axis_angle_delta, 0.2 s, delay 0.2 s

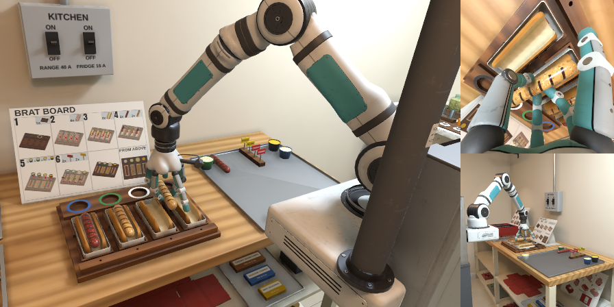R 544 281 102, 0 0 -100, 9 100 0, 25, tips 0 -22 147, 96 -31 142, 12 16 147, -12 17 147, -95 -31 142. Base. Camera -286 631 688, 74 -51 -44, -53 -84 9

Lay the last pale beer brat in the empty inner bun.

position: -0.7 3.7 -0.9; rotation: 0.03 0.01 1.00 4.6; gripper: 1.0; thumb: 0.0 0.7 -0.3; index: 0.0 0.0 0.0; middle: 0.0 -0.5 -0.2; ring: -0.1 -0.4 -0.2; little: 0.0 0.0 0.0
base: 0.0 0.0 0.0
